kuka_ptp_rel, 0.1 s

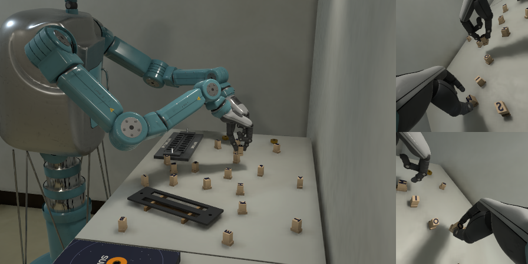R joints 49 14 -38 87 14 -78 34, 614 -114 75, 3 2 -100, 100 6 3, 2, tips 16 35 124, 16 61 126, 6 44 69. L joints 60 17 -50 71 46 -61 0, 625 78 56, -1 0 -100, -79 61 1, 19, tips 15 -23 124, 15 -70 125, 6 -43 75. Torso joints 267. Base. Camera 460 -1396 564, 1 95 -32, 100 -2 0

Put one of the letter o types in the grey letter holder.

R: PTP_REL {A1 -1.66, A2 1.85, A3 -0.71, A4 3.93, A5 4.86, A6 2.15, A7 -5.26}
R: GRIP(0.0)
R: SET_middle({middle_x 0.0, middle_y 0.0, middle_z -1.9})
L: PTP_REL {A1 0.02, A2 -0.02, A3 0.01, A4 -0.09, A5 0.04, A6 0.03, A7 -0.06}
